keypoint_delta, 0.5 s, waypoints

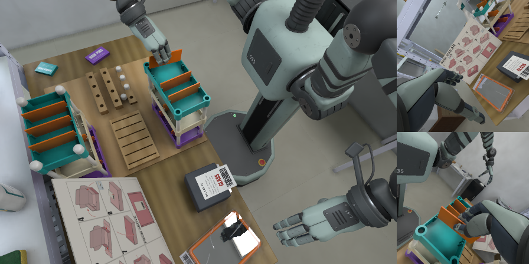R -56 473 462, 25 96 8, 60 -9 -79, 0, tips 13 33 105, 18 45 105, 4 45 105, -10 43 102. L 239 458 38, 0 100 0, 91 0 41, 81, tips 13 10 103, 18 -89 104, 3 -89 105, -11 -90 102. Base. Camera 1576, 7 90 44, 100 -8 0

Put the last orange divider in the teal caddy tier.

R500495500t499506498i500496498m500499499r500499499 L500500500499500500499500500 B500500500
